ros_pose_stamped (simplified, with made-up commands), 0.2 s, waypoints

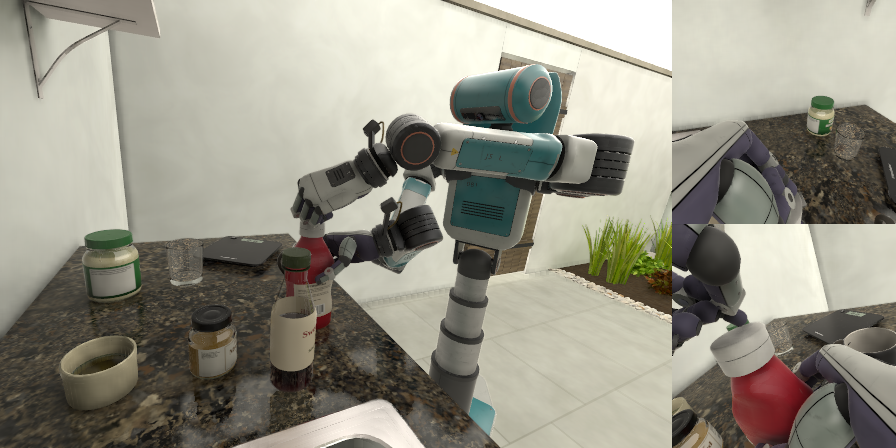R 634 -177 112, 82 -22 -53, -27 -96 0, 51, tips 16 13 123, 21 80 123, 4 79 123, -12 76 119, -28 76 107. L 638 -189 215, -26 -55 -80, -90 44 -1, 0, tips 22 -45 80, 18 -46 118, 6 -37 88, -9 -31 78, -20 -32 71. Camera 1064 165 355, -80 -54 -26, -58 81 7
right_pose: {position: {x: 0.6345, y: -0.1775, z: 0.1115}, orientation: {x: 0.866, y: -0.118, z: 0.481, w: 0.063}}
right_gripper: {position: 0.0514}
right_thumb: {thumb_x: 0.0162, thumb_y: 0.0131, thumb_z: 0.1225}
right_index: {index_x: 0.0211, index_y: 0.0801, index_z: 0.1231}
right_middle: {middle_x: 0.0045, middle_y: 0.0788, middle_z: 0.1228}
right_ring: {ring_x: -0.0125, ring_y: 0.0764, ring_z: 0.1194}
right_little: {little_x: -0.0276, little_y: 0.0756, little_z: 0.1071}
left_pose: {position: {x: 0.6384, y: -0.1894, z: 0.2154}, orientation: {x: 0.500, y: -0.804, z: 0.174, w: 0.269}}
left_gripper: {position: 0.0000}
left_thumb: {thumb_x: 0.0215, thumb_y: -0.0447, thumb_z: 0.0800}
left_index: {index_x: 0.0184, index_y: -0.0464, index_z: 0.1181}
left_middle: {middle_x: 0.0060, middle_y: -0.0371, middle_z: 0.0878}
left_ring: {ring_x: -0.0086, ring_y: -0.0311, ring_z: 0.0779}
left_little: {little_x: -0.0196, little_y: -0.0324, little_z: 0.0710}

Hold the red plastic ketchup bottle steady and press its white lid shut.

right_pose: {position: {x: 0.6338, y: -0.1796, z: 0.1110}, orientation: {x: 0.867, y: -0.118, z: 0.480, w: 0.064}}
right_gripper: {position: 0.0366}
right_thumb: {thumb_x: 0.0144, thumb_y: 0.0341, thumb_z: 0.1175}
right_index: {index_x: 0.0202, index_y: 0.0674, index_z: 0.1221}
right_middle: {middle_x: 0.0047, middle_y: 0.0715, middle_z: 0.1211}
right_ring: {ring_x: -0.0123, ring_y: 0.0743, ring_z: 0.1192}
right_little: {little_x: -0.0277, little_y: 0.0757, little_z: 0.1071}
left_pose: {position: {x: 0.6352, y: -0.1911, z: 0.2044}, orientation: {x: 0.501, y: -0.805, z: 0.165, w: 0.270}}
left_gripper: {position: 0.0004}
left_thumb: {thumb_x: 0.0213, thumb_y: -0.0451, thumb_z: 0.0800}
left_index: {index_x: 0.0173, index_y: -0.0531, index_z: 0.1202}
left_middle: {middle_x: 0.0058, middle_y: -0.0367, middle_z: 0.0870}
left_ring: {ring_x: -0.0089, ring_y: -0.0318, ring_z: 0.0781}
left_little: {little_x: -0.0195, little_y: -0.0325, little_z: 0.0710}
